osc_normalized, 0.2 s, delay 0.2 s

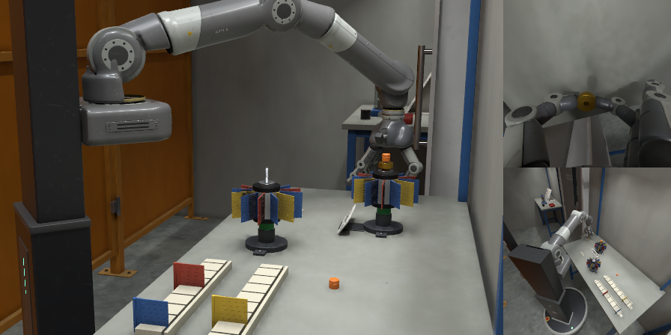R 782 -85 906, 0 0 -100, -44 90 0, 26, tips 0 -27 157, 30 107 171, 0 22 159, -30 106 172. Base. Camera -359 -1433 1296, 46 87 -20, 88 -47 0

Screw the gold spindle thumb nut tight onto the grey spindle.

[-0.251, -0.090, 0.113, 0.004, 0.004, -0.022, 0.86, 0.000, 0.000, 0.000, 0.000, 0.000, 0.000, 0.000, 0.000, 0.000, 0.000, 0.000, 0.000, 0.000, 0.000, 0.000]
